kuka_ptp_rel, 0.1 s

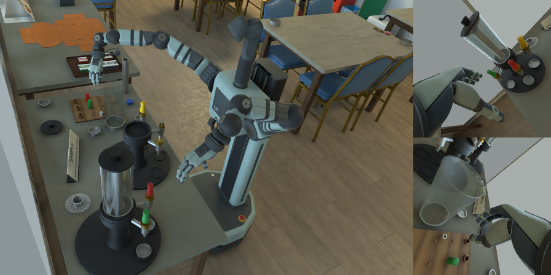R joints 126 43 25 45 24 -72 -103, 582 -434 958, 0 2 -100, 59 81 1, 26, tips 12 20 105, 20 59 105, 5 59 105, -8 34 56. L joints 169 41 27 79 64 -34 -58, 502 399 1140, 0 -1 -100, -100 -6 0, 81, tips 13 10 103, 18 -89 104, 3 -89 105, -11 -90 102. Torso joints 624. Base. Camera 918 996 1939, -45 -60 -66, -87 47 16

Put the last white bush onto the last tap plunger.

R: PTP_REL {A1 -2.94, A2 0.80, A3 0.99, A4 0.60, A5 -2.21, A6 1.42, A7 -0.63}
R: GRIP(26.4)
L: PTP_REL {A1 -0.07, A2 -0.03, A3 0.01, A4 -0.04, A5 -0.03, A6 -0.01, A7 0.01}
